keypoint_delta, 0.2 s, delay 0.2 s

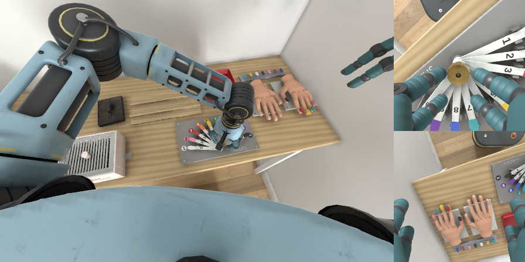R 383 214 229, 0 100 0, -99 0 11, 112, tips 19 -66 131, 19 66 131, -19 66 131, -19 -66 131. L 98 494 215, 0 100 -1, -88 0 47, 29, tips 18 23 131, 19 -22 131, -19 -22 131, -19 22 131. Base. Head 6 63. Camera 1377, 0 89 45, 100 0 0

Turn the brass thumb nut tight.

R500500500 L498500501502500493498500506t500500500i500499500m500500500r500500500 B500500500
